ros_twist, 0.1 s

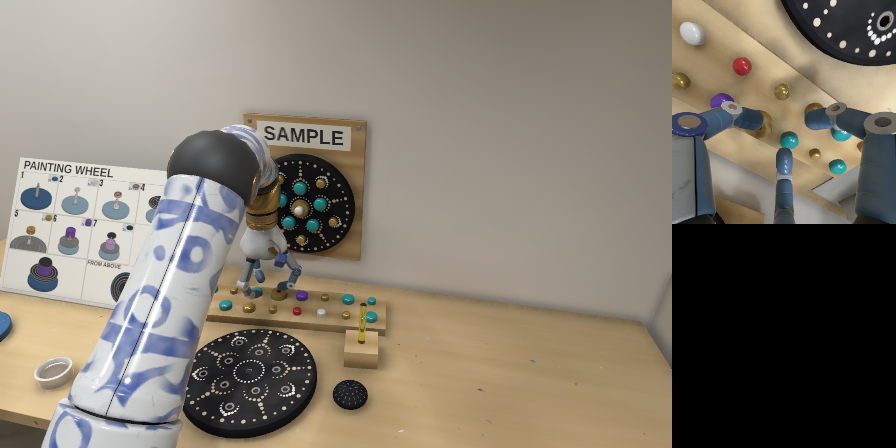R 590 166 856, -1 0 -100, -38 92 0, 45, tips 0 -30 133, 27 15 133, -26 15 133. Base. Camera -44 -263 1377, 82 36 -44, 41 -91 1

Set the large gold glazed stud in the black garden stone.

twist: {linear: {x: 0.037, y: -0.009, z: -0.002}, angular: {x: -0.02, y: -0.02, z: -0.66}}
gripper: {position: 0.045}
thumb: {thumb_x: 0.000, thumb_y: 0.000, thumb_z: 0.000}
index: {index_x: 0.000, index_y: 0.000, index_z: 0.000}
middle: {middle_x: 0.000, middle_y: 0.000, middle_z: 0.000}
cmd_vel: {linear: {x: 0.000, y: 0.000}, angular: {z: 0.00}}
